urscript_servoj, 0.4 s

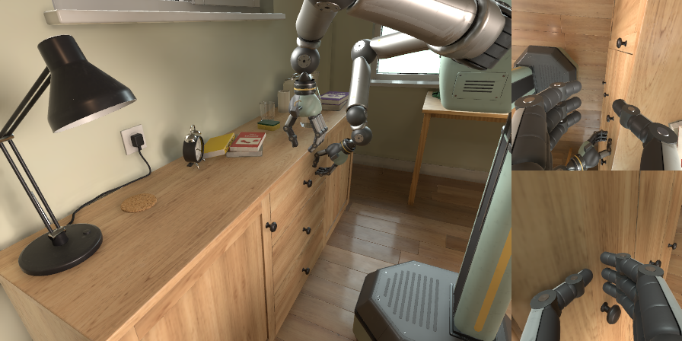R joints 82 13 -139 106 -38 -66 -5, 516 -96 116, 72 0 -69, -69 0 -72, 11, tips 0 -14 145, 23 14 146, 0 14 147, -23 14 147. L joints 118 48 -119 123 -74 12 -18, 444 241 353, -1 1 -100, 100 0 -1, 40, tips 0 30 145, 23 -28 146, 0 -28 146, -23 -28 146. Torso joints 690. Base. Camera 131 1030 667, 48 -77 -43, -86 -50 -6
servoj([1.4278, 0.2296, -2.4177, 1.8519, -0.6598, -1.1566, -0.0959]) # right
rq_move(233) # right
set_thumb([0.000, -0.014, 0.145]) # right
set_index([0.023, 0.014, 0.146]) # right
set_middle([0.000, 0.014, 0.147]) # right
set_ring([-0.023, 0.014, 0.147]) # right
servoj([2.0644, 0.8334, -2.0853, 2.1451, -1.2892, 0.2031, -0.3172]) # left
rq_move(173) # left
set_thumb([0.000, 0.030, 0.145]) # left
set_index([0.023, -0.028, 0.146]) # left
set_middle([0.000, -0.028, 0.146]) # left
set_ring([-0.023, -0.028, 0.146]) # left
set_torso([0.690])
set_base([0.000, 0.000, 0.0000])

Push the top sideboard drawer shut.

servoj([1.4369, 0.2270, -2.4275, 1.8414, -0.6356, -1.1409, -0.1094]) # right
rq_move(224) # right
set_thumb([0.000, -0.020, 0.146]) # right
set_middle([0.000, 0.015, 0.146]) # right
set_ring([-0.023, 0.015, 0.146]) # right
servoj([2.0637, 0.8317, -2.0856, 2.1414, -1.2892, 0.2043, -0.3192]) # left
set_index([0.023, -0.029, 0.146]) # left
set_ring([-0.023, -0.028, 0.147]) # left
set_base([0.000, 0.000, 0.0003])
